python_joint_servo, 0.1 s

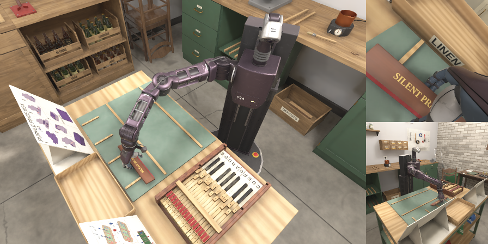R joints 95 47 -116 52 100 -64 31, 577 -384 34, -37 18 -91, 82 -40 -41, 54, tips 13 6 105, 20 73 105, 5 73 105, -8 34 55, -18 33 50. Torso joints 560. Base. Camera 948 22 967, -57 -25 -78, -41 91 0
arm.servo_j([1.655, 0.816, -2.019, 0.906, 1.743, -1.109, 0.541])
arm.gripper.move(0.054)
arm.move_thumb(0.013, 0.006, 0.105)
arm.move_index(0.020, 0.073, 0.105)
arm.move_middle(0.005, 0.073, 0.105)
arm.move_ring(-0.008, 0.034, 0.055)
arm.move_little(-0.018, 0.033, 0.050)
torso.move(0.560)
base.move(0.000, 0.000, 0.000)

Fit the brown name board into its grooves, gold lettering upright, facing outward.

arm.servo_j([1.685, 0.839, -2.026, 0.964, 1.724, -1.121, 0.575])
arm.gripper.move(0.055)
arm.move_thumb(0.013, 0.005, 0.105)
